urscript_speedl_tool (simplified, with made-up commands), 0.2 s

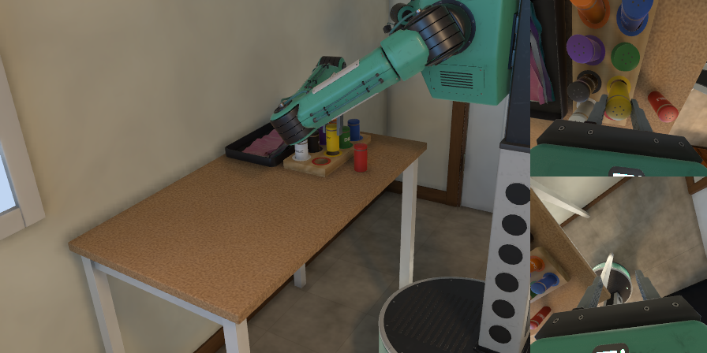R 461 577 2043, 0 100 0, 83 0 56, 61. L 171 667 1724, -1 100 0, 81 1 -59, 42. Base. Camera 779, -3 43 90, 100 8 0

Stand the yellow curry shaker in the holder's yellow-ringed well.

right: speedl(in_tool([0.000, 0.000, 0.000, 0.00, 0.00, 0.00]), a=5)
right: rq_move(113)
left: speedl(in_tool([0.001, -0.001, 0.014, 0.00, 0.00, 0.00]), a=5)
left: rq_move(170)
set_base([0.000, 0.000, 0.00])
